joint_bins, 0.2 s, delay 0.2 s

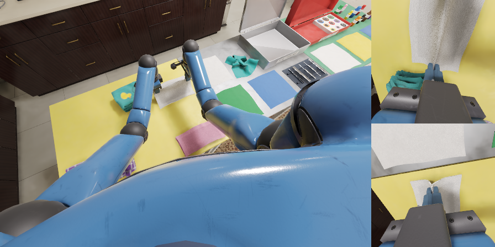R joints 1 35 73 1 -102 80, 658 -220 890, 11 1 -99, -98 -16 -11, 4. L joints -24 38 68 -2 -100 -58, 626 -15 890, 11 -1 -99, -98 -16 -11, 4. Torso joints 653. Base. Camera 86 -19 1560, 38 -13 -91, -31 -95 0

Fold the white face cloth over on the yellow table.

128 126 143 130 124 128 0 125 127 141 119 123 127 0 128 128 128 128
